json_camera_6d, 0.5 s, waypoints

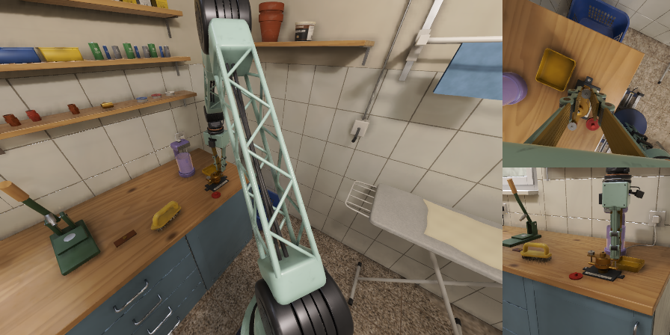R -193 -4 1056, 0 81 58, 92 23 -33, 23. Base. Camera 713, 0 -81 -58
{"arm": {"position": [-0.193, -0.004, 1.056], "rotation": [0.401, -0.535, 0.744, 0.916, 0.231, -0.327], "gripper": 0.023}, "base": [0.000, 0.000, 0.000]}

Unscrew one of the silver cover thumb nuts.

{"arm": {"position": [-0.193, -0.004, 1.056], "rotation": [-0.143, -0.578, 0.804, 0.990, -0.086, 0.114], "gripper": 0.033}, "base": [0.000, 0.000, 0.000]}
